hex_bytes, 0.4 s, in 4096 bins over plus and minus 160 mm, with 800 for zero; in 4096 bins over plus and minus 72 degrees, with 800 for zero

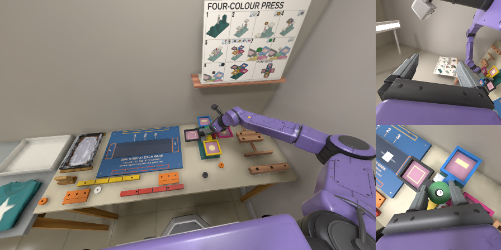R 121 575 477, -45 82 36, 62 0 79, 51. L -274 106 48, 94 -20 28, 20 98 3, 94. Base. Head -8 49. Camera 1540, 0 75 66, 100 0 0

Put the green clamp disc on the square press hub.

79780288E8008008008F6800800800800800800000800800800800800
